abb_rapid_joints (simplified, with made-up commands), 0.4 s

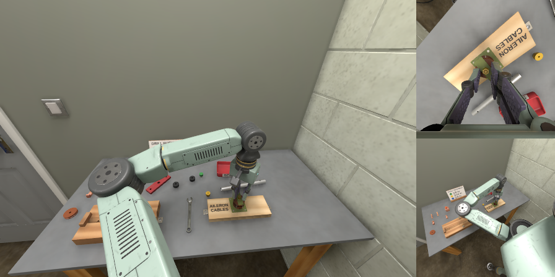R joints -43 97 75 119 76 100 137, 616 -119 90, 0 0 -100, 57 82 0, 20. Torso joints 599. Base. Camera 246 0 548, 86 0 -51, 0 -100 0
MoveAbsJ [-43.3,96.8,74.7,119.2,76.5,99.8,136.7], v10, fine, tool0;
g_MoveTo 20.1;
Set_torso [599.0];
Set_base [0.0,0.0,0.0];

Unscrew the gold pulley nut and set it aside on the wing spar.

MoveAbsJ [-43.3,96.9,74.7,119.1,76.5,99.7,136.2], v10, fine, tool0;
g_MoveTo 0.1;
